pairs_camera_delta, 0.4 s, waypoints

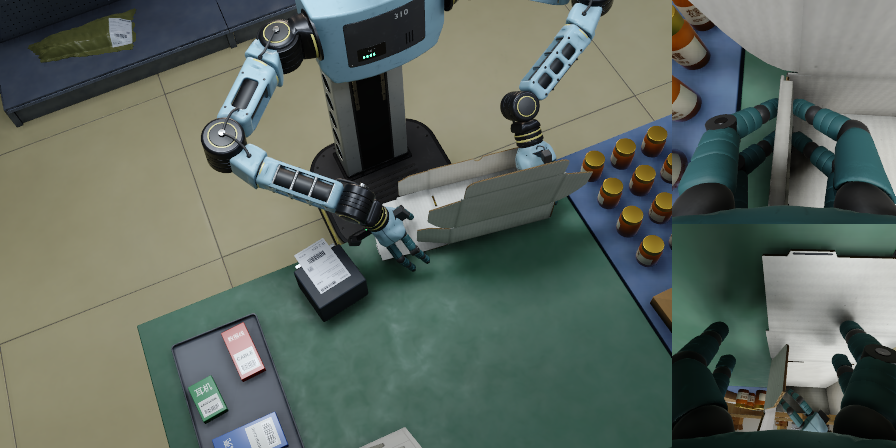R 166 38 1756, 58 35 74, -24 -79 56, 103, tips 19 -59 131, 19 60 132, -19 59 131, -19 -60 131. L 475 -55 1766, 33 92 22, -94 35 -3, 4, tips 18 13 129, 19 -7 129, -19 -7 129, -19 14 127. Base. Camera 2368, -12 -49 -86

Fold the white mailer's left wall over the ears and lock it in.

R: position x=-9 y=+10 z=-1 rotation rx=-0.7 ry=-9.6 rz=+2.6 grip=-2 thumb thumb_x=+0 thumb_y=+0 thumb_z=+0 index index_x=+0 index_y=-1 index_z=+0 middle middle_x=+0 middle_y=-1 middle_z=+0 ring ring_x=+0 ring_y=+0 ring_z=+0 | L: position x=+9 y=-4 z=+3 rotation rx=-0.5 ry=-0.8 rz=-0.8 grip=-4 thumb thumb_x=+0 thumb_y=-11 thumb_z=-4 index index_x=+0 index_y=+15 index_z=-8 middle middle_x=+0 middle_y=+15 middle_z=-8 ring ring_x=+0 ring_y=-4 ring_z=-2 | base forward=+0 left=+0 turn_left=+0.0
